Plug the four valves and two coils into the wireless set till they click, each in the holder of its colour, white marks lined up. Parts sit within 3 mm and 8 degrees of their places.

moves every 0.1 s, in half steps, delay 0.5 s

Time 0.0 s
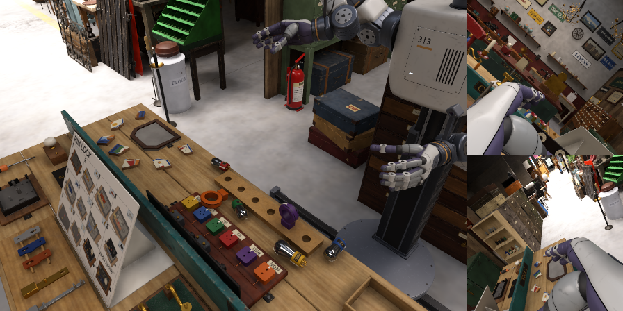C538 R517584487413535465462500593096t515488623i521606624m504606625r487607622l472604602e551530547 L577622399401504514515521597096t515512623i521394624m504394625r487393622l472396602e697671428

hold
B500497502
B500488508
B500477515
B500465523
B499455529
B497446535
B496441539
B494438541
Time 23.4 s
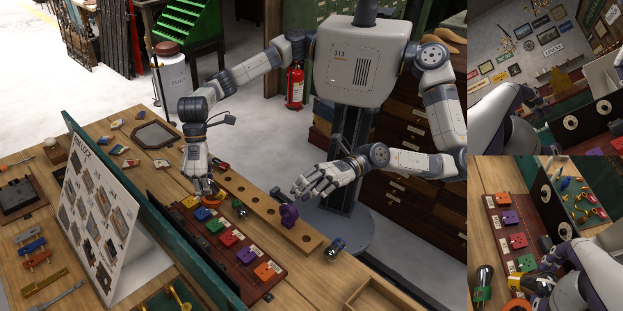C538 R467663429500599511496511401036t515522624i524571625m506574625r490543556l478541551e478631525 L535651401428562468546576545045t515483624i524423626m507423625r490460566l478461559e658666443

R485516516487460538500
R492520511491472527500
R497518504495484515500
R500510500t500512498
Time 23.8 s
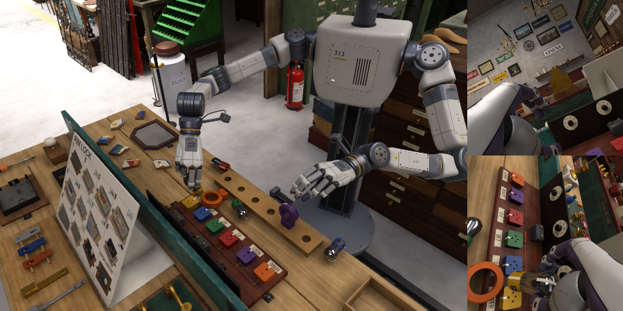C538 R458664435470595497523504403036t515522624i524571625m506574625r490543556l478541551e473634538 L535651401428562468546576545045t515483624i524423626m507423625r490460566l478461559e658666443

R502502500500498502500
hold
R500500500
R500502500
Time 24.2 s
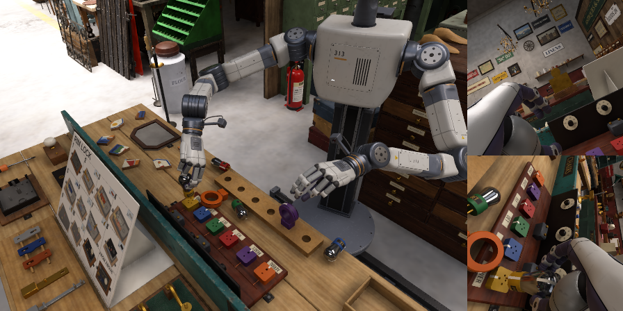C538 R455667436453586482543504410036t515522624i524571625m506574625r490543556l478541551e472636546 L535651401428562468546576545045t515483624i524423626m507423625r490460566l478461559e658666443

R500508502498496498500
R499512504496490497500
R497514504
R500510502
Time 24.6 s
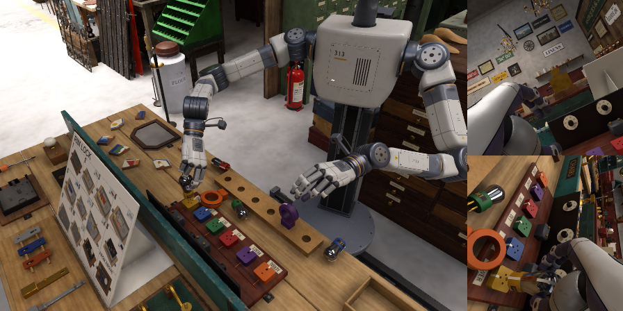C538 R455668436452586481544505410036t515521624i523571625m506574625r490543556l478541551e472636546 L535651401428562468546576545045t515483624i524423626m507423625r490460566l478461559e658666443

R500508500
R500506498
R502504498
R502502498
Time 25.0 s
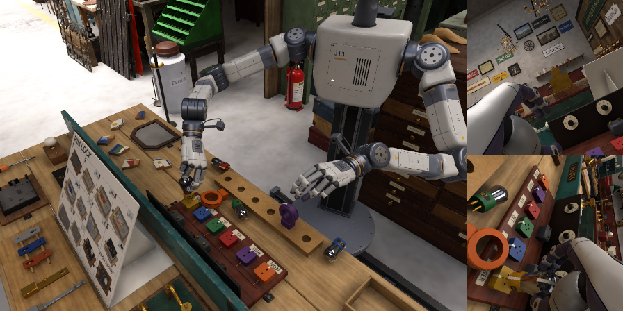C538 R455670437454586478548503412036t515521624i523571625m506574625r490543556l478541551e471637548 L535651401428562468546576545045t515483624i524423626m507423625r490460566l478461559e658666443

R502500500
R500500502
hold
R498500500
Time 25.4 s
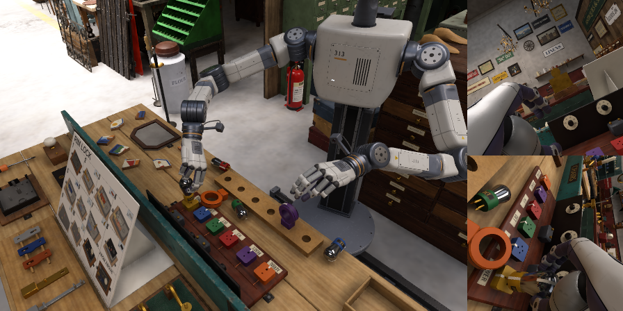C538 R455671437454586478548503412036t515521624i523571625m506574625r490543556l478541551e472638548 L535651401428562468546576545045t515483624i524423626m507423625r490460566l478461559e658666443

R498502500
R500506500
hold
hold
R500502500
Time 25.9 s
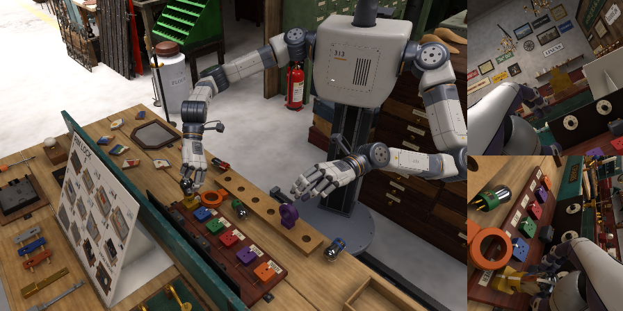C538 R455671437454586478548503412036t515521624i523571625m506574625r490543556l478541551e472638548 L535651401428562468546576545045t515483624i524423626m507423625r490460566l478461559e658666443

hold
hold
R500508500t502524494i499487497m500489497l500500501
R500514500500502500500t504538486i498480494m500482494r500500501
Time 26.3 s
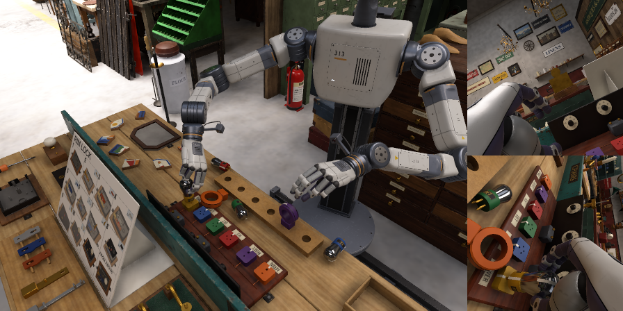C538 R455672437454586478548502412036t514521624i523571625m506574625r490543556l478541551e472638548 L535651401428562468546576545045t515483624i524423626m507423625r490460566l478461559e658666443

R500520502t505541483i498478493m500480493
R498526502502502498500t506542482i497476492m499478492r500501500
R495532503503504496500t507541483r500501499l500500499
R495536503
R495540505504504499500t509541482
R493546505
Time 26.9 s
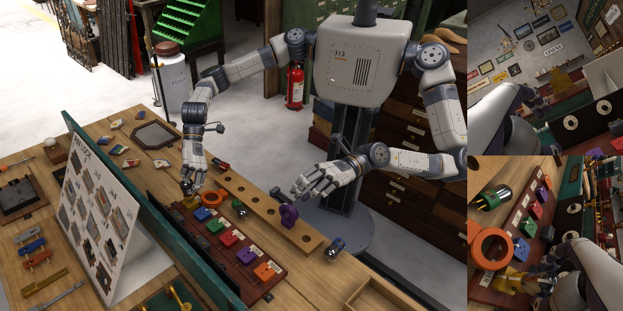C538 R455673437454586478547502412034t513523624i524570625m506574625r490543557l478541552e472639548 L535650401428562468546576545045t515483624i524423626m507423625r490460566l478461559e658666443

R491544503507502497500
Rt506540482i498480493
hold
R492520501502502500500
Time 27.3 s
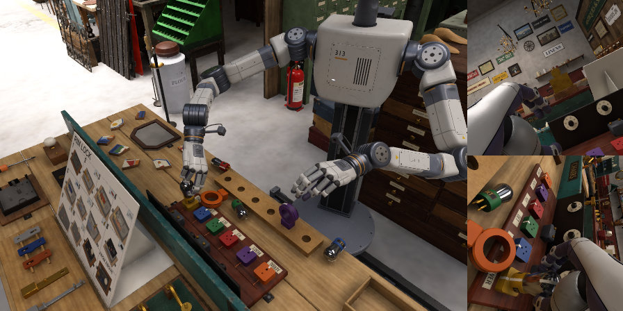C538 R456674437454586478545501411033t510524623i523569625m505574625r490543556l478541551e472639548 L536650401428562468546576545045t515483624i524423626m507423625r490460566l478461559e658666443

hold
hold
hold
R492514501t504539483i497482494
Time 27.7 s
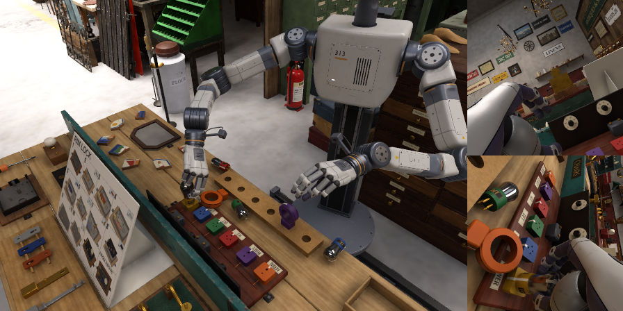C538 R456678437455587480544502410028t513526623i524566624m505572624r490543556l478541551e473640548 L536650401428562468546576545045t515483624i524423626m507423625r490460566l478461559e658666443

R494508501
R496504499500500500500
R496500499
R498496500
R498494498
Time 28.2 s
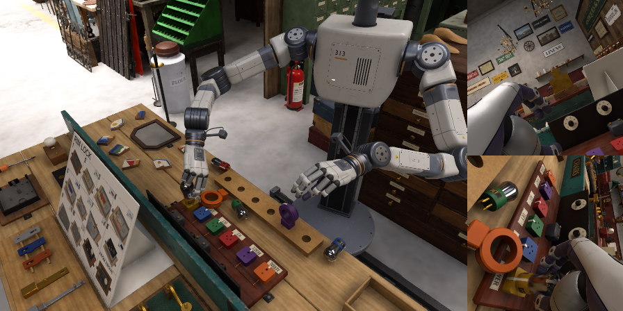C538 R456678437455587480544502410028t513526623i524566624m505572624r490543556l478541551e473640548 L536650401428562468546576545045t515483624i524423626m507423625r490460566l478461559e658666443

hold
hold
hold
Rt501521494i498491498m501489497 L516492501502494490500
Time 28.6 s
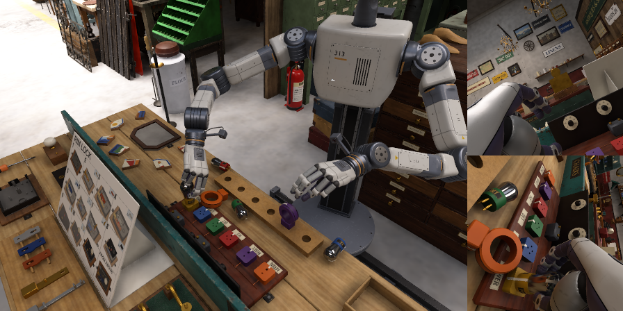C538 R456677437455587480544502410028t513526623i524566624m505572625r490543556l478541551e472640549 L535651401428562468546576545045t515483624i524423626m507423625r490460566l478461559e658666443

R500494500t499500500i500499500m500499500 L536484500503488480500
R500492500t500498500i500502500m500502500 L565480499503484474500e545456475
Rt500497500i500504500m499504500 L588486497503484474500e565454479
R500494500t500489500i500511500m500510500r500499502l500500501 L602490498503486474500
R504492501t501476500i500525500m500522500r500498506l501497503 L606496496505486474500
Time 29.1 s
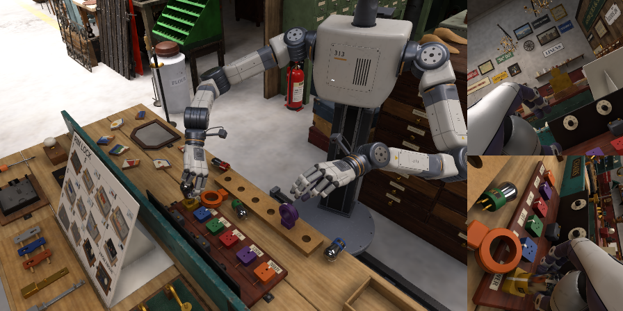C538 R456677437455587480544502410028t513526623i524566624m505572625r490543556l478541551e472640549 L535651401429563468547576545045t515483624i524423626m507423625r490460566l478461559e658666443

R514478498t501481500i499520500m501515500r500499504l501498505 L600500495505486474500
R529466495t501491500i499510500m501506499r500497504l501499503 L590506496503484474500
R560466484r500498504l501500502e499486484 L567512498502484476500
R590474473r500499504l500500502 L543516497504486478500
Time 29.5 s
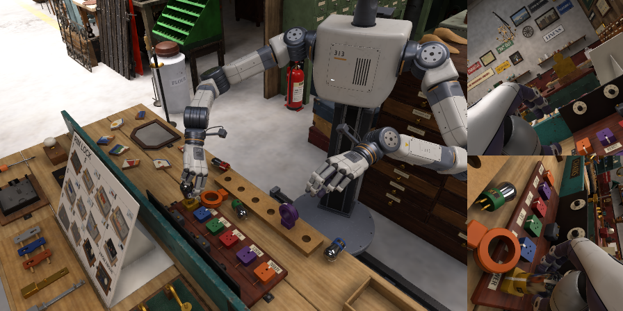C538 R455676437455587479544502410037t513522624i524570625m505576625r490543556l478541551e472640548 L550648400444574463553567552045t515483624i524423626m507423625r490460566l478461559e670657439

R606480466501496496500r500501503l500500502 L519512497503492484500
R610484463500494490500l500500502 L506506499
R608486462500490480500r500500501
R610486465499486473500l500500502
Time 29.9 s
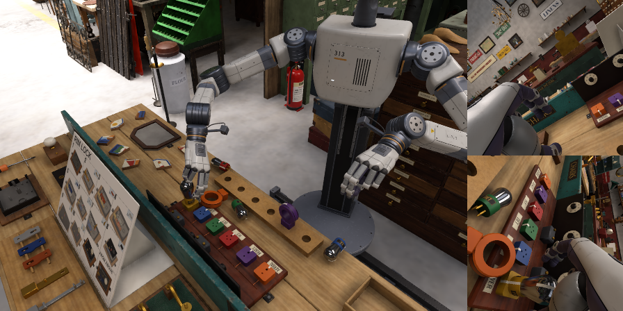C538 R460671437455587479544501410075t514502624i524591625m506592625r490540562l478539555e472638547 L570648400462583459558555559045t515483624i524423626m507423625r490460566l478461559e682650439

R608488464499484471500
R608490462499484469500
R608492462500482467500l501500500
R608494462500482465500
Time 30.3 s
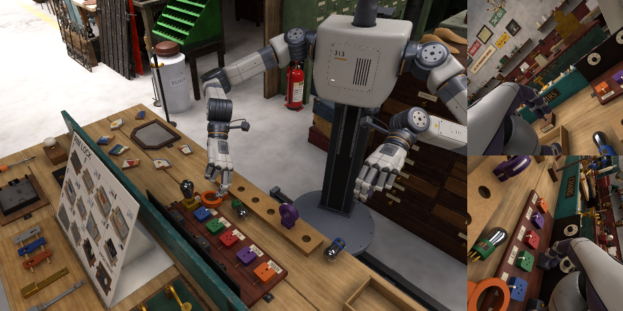C538 R481667430459589478546499411074t514502624i524591625m506591625r490540566l478539558e475639538 L574651399472587459560549563045t515483624i524423626m507423625r490460566l478461559e682649439

R598498464500480465500
R585502468498480463500
R559508478498480463500
R537512486498482467500
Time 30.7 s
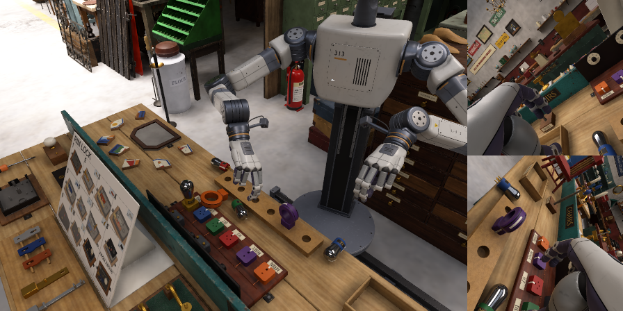C538 R507665421484595474556487418074t514503624i524591625m506591625r490540566l478539559e480643528 L574651400472587459560549563045t515483624i524423626m507423625r490460566l478461559e682649439

R516508493498490479500
hold
L500500500
hold
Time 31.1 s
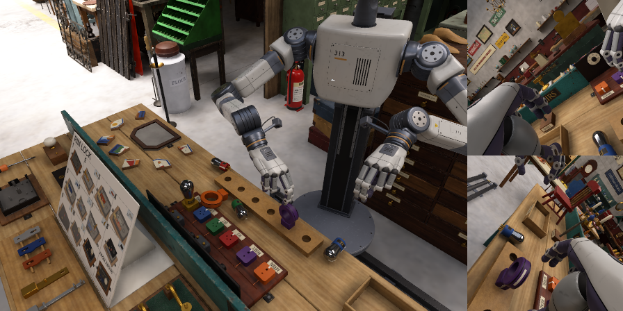C538 R524665415509596473561474425074t514503624i524591625m506591625r490540566l479539559e487648520 L574651400472587459560549563045t515483624i524423626m507423625r490460566l478461559e682649439

hold
hold
R500520498e500502502
R503536496502500500500
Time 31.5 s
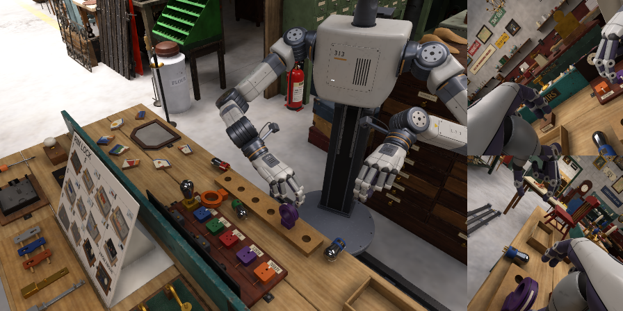C538 R528666414522594474562466429074t514503624i524591625m506591625r490540566l479539559e489650520 L574650400472587459560549563045t515483624i524423626m507423625r490460566l478461559e681649439

R503544496
R503540496
R503540496
R503534496
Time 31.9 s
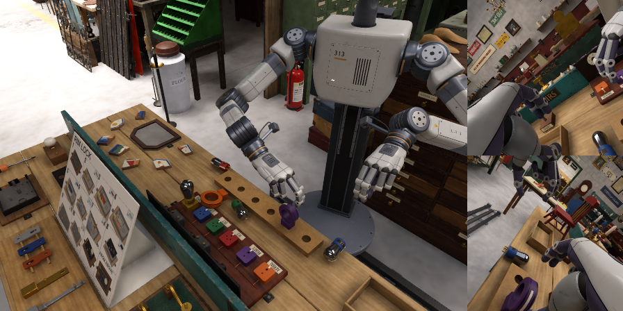C538 R528668414522594474562466429074t514503624i524591625m506591625r490540566l479539559e489650520 L574651400472587459560549563045t515483624i524423626m507423625r490460566l478461559e681649439

R504522499
hold
R500500500
hold
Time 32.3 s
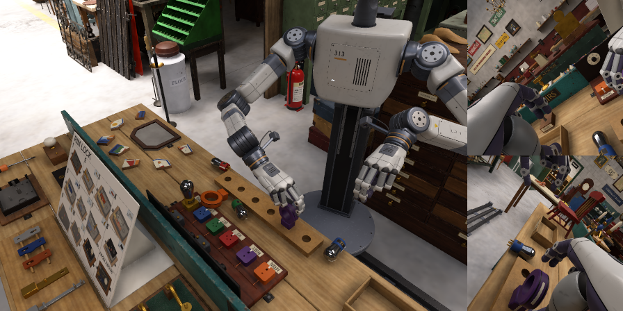C538 R528676413522594474562466429074t514503624i524591625m506591625r490540566l479539559e491653520 L574651399472587459560549563045t515483624i524423626m507423625r490460566l478461559e681649439

hold
Rt501506500i500495500m500495500
R500502498
Rt500506500i500495500m500495500
Rt500505500i500495500m500495500
Rt500505500i500495500m500495500
Rt500505500i500495500m500495500
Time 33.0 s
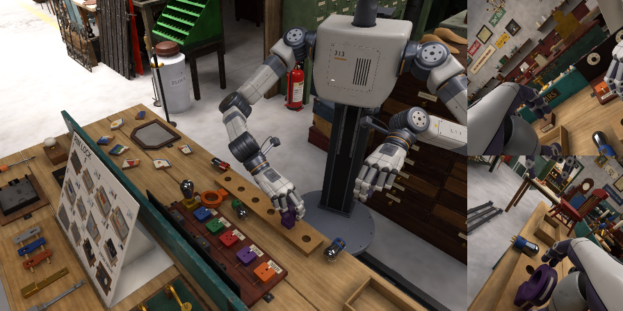C538 R529678413522594474562466429073t514503624i524591625m506591625r490540566l479539559e491655520 L574651400472587459560549563045t515483624i524423626m507423625r490460566l478461559e681649439

Rt500499500i500499500m500495500
Rt500503500i500499500m500499500
Rt500509500i500497500m500498500r500500498l500500499
Rt501516499i500494500m500496500r500500497l500500497
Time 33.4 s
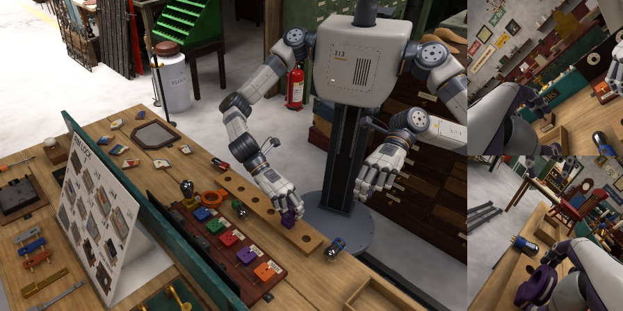C538 R529679413522594474562466429058t515510624i524583625m506584625r490540566l479539559e491655520 L574651400472587459560549563045t515483624i524423626m507423625r490460566l478461559e681649439

Ri499493499m500494499r500500497
Rt501515498i499491499m500492498r500500497l501501497
Rr500500497
Rm500492499r500500497l501501498
Rr500500497l500500498
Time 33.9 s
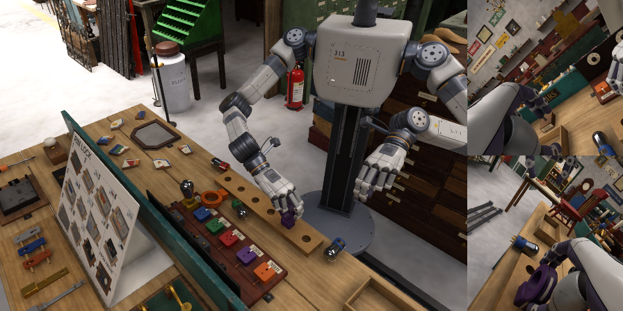C538 R529679413522594474562466429054t515513624i524582626m506582625r490540564l479539558e491655520 L574651400472587459560549563045t515483624i524423626m507423625r490460566l478461559e681649439

R500488500
R500466500r500501497l500500498
R496456497500514500500
R491464492500540500500
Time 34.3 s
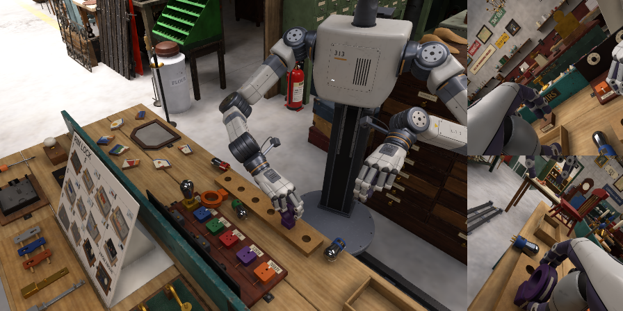C538 R529679413522594474562466429053t515513624i524581625m506581625r490540561l479540555e491655520 L574651400472587459560549563045t515483624i524423626m507423625r490460566l478461559e681649439

R481476482500560500500r499501499l500501499
R467478470500568500500
R453478455498570500500
R445480446498572500500r500502499l500501499
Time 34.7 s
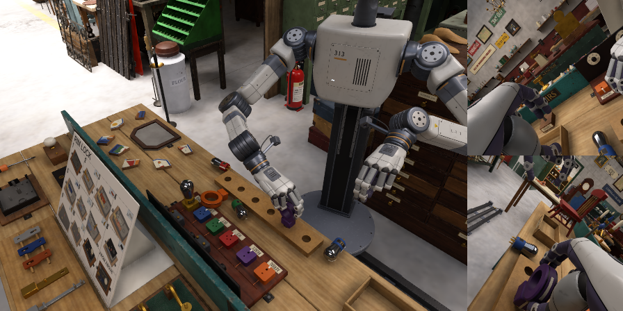C538 R529675412522594474561466428053t515513624i524581625m506581625r491540558l479540552e490653520 L574651399472587459560549563045t515483624i524423626m507423625r490460566l478461559e681649439

R437484440500572500500
R434486438500572500500
R435490440500572500500
R441494443500572500500
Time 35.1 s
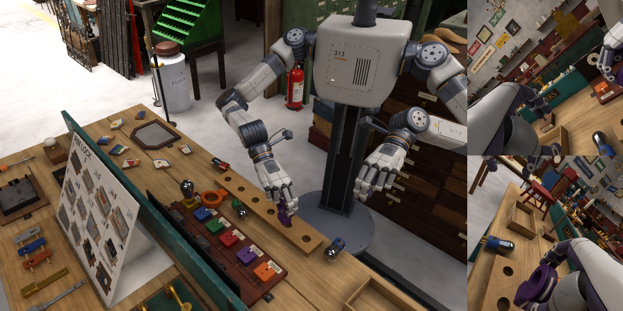C538 R523669408509594468528467410053t515513624i524581625m506581625r490541557l478541551e489652520 L574650400472587459560549563045t515483624i524423626m507423625r490460566l478461559e681649439

R450500451500572500500
R461508459500572500500
R474514473502562500500e563470440
R488522486502544502500
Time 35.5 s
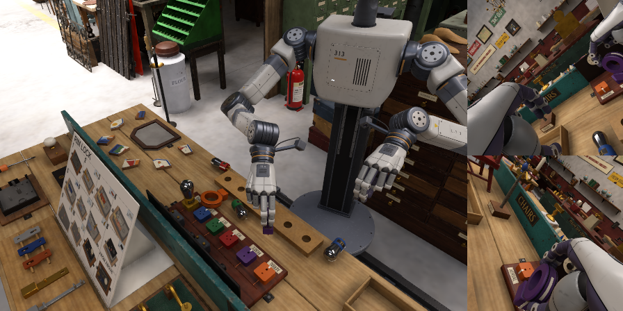C538 R510666396494594467482466408053t515513624i524581625m506581625r490543556l478542551e498651510 L574651400472587459560549563045t515483624i524423626m507423625r490460566l478461559e681649439

R496522497502526502500
R500514500500512500500
hold
hold
